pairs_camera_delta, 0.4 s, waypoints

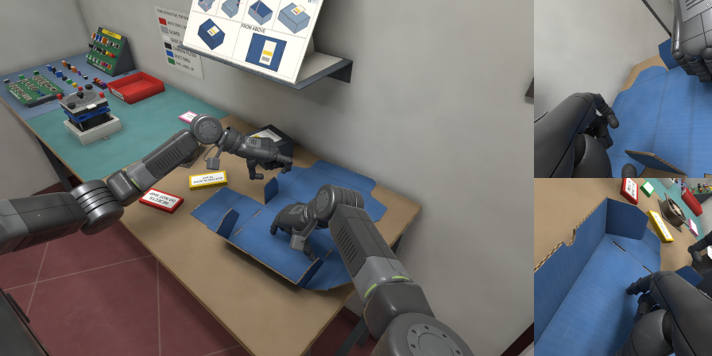R 59 157 793, 7 73 68, -75 -41 52, 72, tips 15 -12 123, 15 106 124, 6 44 74, -10 40 66, -22 39 60. L 18 -5 883, 34 64 69, -94 22 25, 30, tips 16 -15 107, 16 -78 108, 6 -43 75, -10 -41 66, -22 -39 59. Base. Camera 643, -3 -77 -64

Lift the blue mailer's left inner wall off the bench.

R: position x=+1 y=+17 z=+10 rotation rx=-0.8 ry=-0.3 rz=-0.1 grip=-15 thumb thumb_x=+0 thumb_y=+21 thumb_z=+4 index index_x=+1 index_y=-15 index_z=+4 middle middle_x=+0 middle_y=+0 middle_z=+0 ring ring_x=+0 ring_y=+0 ring_z=+0 little little_x=+0 little_y=+0 little_z=+0 | L: position x=-94 y=+6 z=+30 rotation rx=-5.6 ry=-1.1 rz=+4.2 grip=-1 thumb thumb_x=+1 thumb_y=+0 thumb_z=-1 index index_x=+1 index_y=+0 index_z=+0 middle middle_x=+0 middle_y=+0 middle_z=+0 ring ring_x=+0 ring_y=+0 ring_z=+0 little little_x=+0 little_y=+0 little_z=+0 | base forward=+0 left=+0 turn_left=+0.0
